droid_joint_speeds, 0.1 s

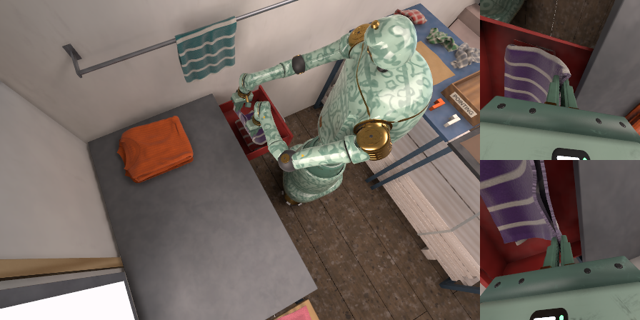R joints 49 11 -43 68 65 -97 -62, 579 -106 834, 22 15 -96, 79 55 27, 5. L joints 61 11 -80 81 81 -109 48, 476 39 830, 14 11 -98, 81 56 18, 5. Torso joints 362. Base. Camera 483 661 1996, 4 -37 -93, -99 -12 1

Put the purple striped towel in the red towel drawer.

[0.29, -0.35, -0.08, -0.89, -0.14, 0.32, -0.34, 0.97, -0.05, -0.03, 0.03, -0.34, -0.19, 0.30, -0.37, 0.98, 0.000, 0.000, 0.000, 0.00]
